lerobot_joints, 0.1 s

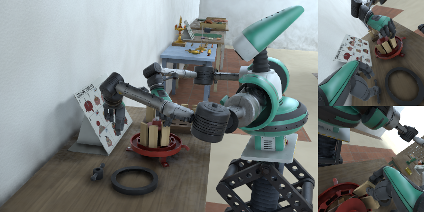R joints 94 -1 -76 71 116 -88 -68, 388 160 177, -2 1 -100, -78 62 2, 7, tips 15 40 124, 22 63 127, 3 62 126, -10 40 66, -21 39 60. L joints 133 84 -113 91 124 -79 -58, 467 402 213, 0 0 -100, -45 89 0, 28, tips 15 -25 124, 23 -69 125, 6 -68 125, -10 -40 67, -22 -39 60. Torso joints 214. Base. Camera -129 1407 697, 38 -87 -32, -91 -42 4
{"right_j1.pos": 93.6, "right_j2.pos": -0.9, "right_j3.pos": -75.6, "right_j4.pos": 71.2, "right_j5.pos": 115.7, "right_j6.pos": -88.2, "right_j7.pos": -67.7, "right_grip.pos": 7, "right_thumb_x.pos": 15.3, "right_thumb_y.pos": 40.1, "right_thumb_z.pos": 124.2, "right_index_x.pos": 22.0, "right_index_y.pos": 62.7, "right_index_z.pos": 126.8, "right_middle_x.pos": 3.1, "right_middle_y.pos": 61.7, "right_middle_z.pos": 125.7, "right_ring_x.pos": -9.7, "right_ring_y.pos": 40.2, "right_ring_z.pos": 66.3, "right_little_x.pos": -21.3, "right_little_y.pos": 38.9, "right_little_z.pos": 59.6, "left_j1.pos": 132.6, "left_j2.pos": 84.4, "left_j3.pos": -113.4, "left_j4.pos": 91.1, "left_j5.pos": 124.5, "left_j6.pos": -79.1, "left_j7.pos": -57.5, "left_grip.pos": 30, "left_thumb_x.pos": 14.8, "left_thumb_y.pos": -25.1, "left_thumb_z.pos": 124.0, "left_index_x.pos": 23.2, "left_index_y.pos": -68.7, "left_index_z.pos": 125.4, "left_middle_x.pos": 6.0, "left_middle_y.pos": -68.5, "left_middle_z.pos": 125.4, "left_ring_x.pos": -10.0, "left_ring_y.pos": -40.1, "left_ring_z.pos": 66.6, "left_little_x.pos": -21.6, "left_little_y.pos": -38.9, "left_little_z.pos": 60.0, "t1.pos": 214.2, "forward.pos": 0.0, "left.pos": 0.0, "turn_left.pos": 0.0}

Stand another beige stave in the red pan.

{"right_j1.pos": 92.7, "right_j2.pos": -1.3, "right_j3.pos": -75.3, "right_j4.pos": 68.2, "right_j5.pos": 117.6, "right_j6.pos": -90.0, "right_j7.pos": -71.7, "right_grip.pos": 0, "right_thumb_x.pos": 14.8, "right_thumb_y.pos": 52.5, "right_thumb_z.pos": 119.5, "right_index_x.pos": 21.6, "right_index_y.pos": 56.5, "right_index_z.pos": 125.2, "right_middle_x.pos": 3.6, "right_middle_y.pos": 55.9, "right_middle_z.pos": 123.4, "right_ring_x.pos": -9.7, "right_ring_y.pos": 40.9, "right_ring_z.pos": 65.9, "right_little_x.pos": -21.0, "right_little_y.pos": 38.9, "right_little_z.pos": 58.9, "left_j1.pos": 132.6, "left_j2.pos": 84.4, "left_j3.pos": -113.5, "left_j4.pos": 91.1, "left_j5.pos": 124.5, "left_j6.pos": -79.1, "left_j7.pos": -57.6, "left_grip.pos": 30, "left_thumb_x.pos": 14.7, "left_thumb_y.pos": -25.1, "left_thumb_z.pos": 124.0, "left_index_x.pos": 23.2, "left_index_y.pos": -68.5, "left_index_z.pos": 125.3, "left_middle_x.pos": 6.2, "left_middle_y.pos": -68.9, "left_middle_z.pos": 124.9, "left_ring_x.pos": -10.0, "left_ring_y.pos": -40.9, "left_ring_z.pos": 66.2, "left_little_x.pos": -21.4, "left_little_y.pos": -38.9, "left_little_z.pos": 60.0, "t1.pos": 214.6, "forward.pos": 0.0, "left.pos": 0.0, "turn_left.pos": 0.0}
